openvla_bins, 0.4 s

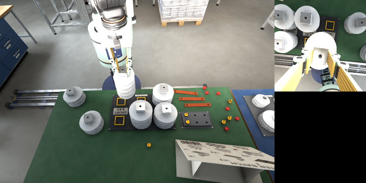R -72 -109 689, 4 58 82, -100 0 5, 40. Base. Camera 852, -6 -57 -82

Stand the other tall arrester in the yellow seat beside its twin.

182 133 162 128 128 127 42 128 128 128
